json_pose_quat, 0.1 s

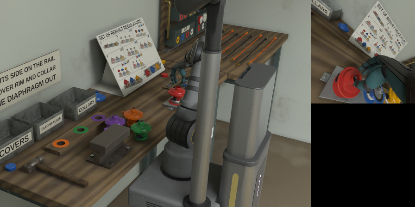R 264 -432 103, 0 0 -100, 93 -36 0, 28, tips 13 18 105, 20 60 106, 4 59 105. Base. Camera -408 1259 850, 38 -82 -42, -90 -43 4
{"arm": {"position": [0.264, -0.432, 0.103], "rotation": [0.001, 0.826, 0.564, 0.000], "gripper": 0.028, "thumb": [0.013, 0.018, 0.105], "index": [0.020, 0.060, 0.106], "middle": [0.004, 0.059, 0.105]}, "base": [0.000, 0.000, 0.000]}

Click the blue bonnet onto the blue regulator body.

{"arm": {"position": [0.286, -0.416, 0.132], "rotation": [0.000, 0.826, 0.564, -0.001], "gripper": 0.040, "thumb": [0.013, 0.012, 0.105], "index": [0.020, 0.065, 0.106], "middle": [0.005, 0.065, 0.105]}}
